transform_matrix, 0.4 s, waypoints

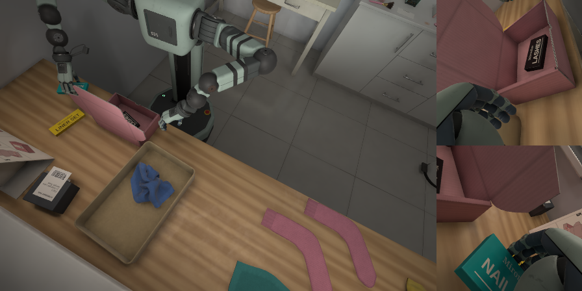R 461 -256 856, 0 0 -100, 91 42 0, 52, tips 13 6 105, 18 70 105, 3 71 105, -11 70 102. L 460 200 867, 0 0 -100, -49 87 0, 44, tips 12 -11 104, 18 -67 105, 3 -67 105, -10 -68 102. Base. Camera 881 473 1664, -45 -7 -89, -35 93 11
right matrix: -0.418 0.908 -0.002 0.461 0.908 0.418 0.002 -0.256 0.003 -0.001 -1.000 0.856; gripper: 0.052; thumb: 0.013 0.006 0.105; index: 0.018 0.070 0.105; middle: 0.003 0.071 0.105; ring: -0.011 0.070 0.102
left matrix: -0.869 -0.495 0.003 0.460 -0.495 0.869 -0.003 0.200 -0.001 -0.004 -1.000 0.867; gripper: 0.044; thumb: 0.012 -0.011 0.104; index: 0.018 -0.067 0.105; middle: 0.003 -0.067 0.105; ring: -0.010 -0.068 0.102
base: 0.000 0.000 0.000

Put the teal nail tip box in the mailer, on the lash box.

right matrix: -0.225 0.974 -0.009 0.465 0.974 0.225 0.002 -0.158 0.004 -0.008 -1.000 0.855; gripper: 0.037; thumb: 0.014 0.030 0.102; index: 0.018 0.058 0.104; middle: 0.004 0.064 0.105; ring: -0.011 0.067 0.101
left index: 0.017 -0.067 0.105; ring: -0.010 -0.069 0.102
